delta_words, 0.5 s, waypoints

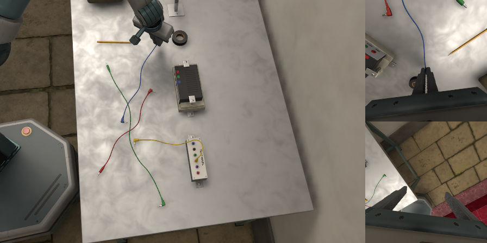R -103 966 -62, 0 100 0, -53 0 -85, 128. L 6 1135 748, 12 97 23, -88 0 48, 6. Camera 1179, 8 93 36, 100 -8 0

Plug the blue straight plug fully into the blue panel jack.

R right 0 tipaway 0 L up 11 near 3 tipnear 1 close 6
